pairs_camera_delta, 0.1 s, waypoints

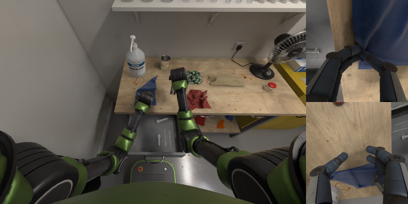R 150 -92 853, 0 50 87, -21 85 -49, 41, tips 0 -29 145, 12 28 146, -12 28 146. L -33 23 898, 1 47 88, 7 -88 46, 0, tips 0 14 144, 12 0 145, -12 1 146. Base. Head 0 58. Camera 1696, 0 -53 -85

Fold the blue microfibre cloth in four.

R: position x=-1 y=+0 z=-1 rotation rx=+0.4 ry=-0.2 rz=-0.6 thumb thumb_x=+0 thumb_y=+0 thumb_z=+0 index index_x=+0 index_y=+1 index_z=+0 middle middle_x=+0 middle_y=+0 middle_z=+0 | L: position x=+0 y=-15 z=-24 rotation rx=+0.1 ry=-0.1 rz=-0.4 thumb thumb_x=+0 thumb_y=-29 thumb_z=-17 index index_x=+0 index_y=+20 index_z=-13 middle middle_x=+0 middle_y=+24 middle_z=-15 | base forward=+0 left=+0 turn_left=+0.0 | head pan=-0.4 tilt=-0.1
